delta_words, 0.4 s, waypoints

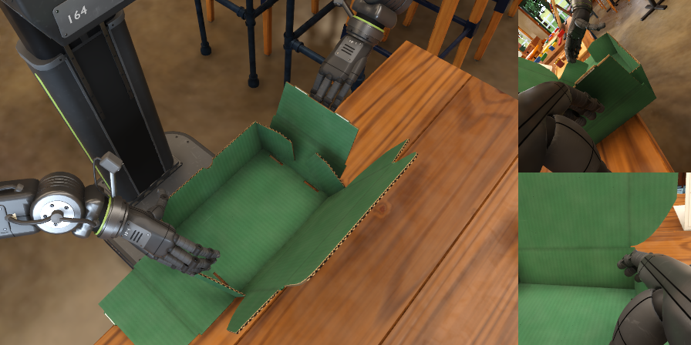R -125 660 301, 53 68 51, 65 6 -76, 81, tips 13 -31 89, 18 110 90, 4 110 91, -11 111 87, -26 105 70. L 111 643 549, -9 99 -11, 63 14 76, 81, tips 13 11 103, 18 -89 104, 3 -90 105, -11 -90 102, -24 -87 86. Base. Camera 1532, -2 86 51, 100 2 0

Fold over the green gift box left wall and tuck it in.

R left 7 down 13 away 6 tipnear 4 tipright 3t500500500i500500500m500501500r500501500l500500499 Lt500500500i500500500m500500500r500500500l500499500 B500500500
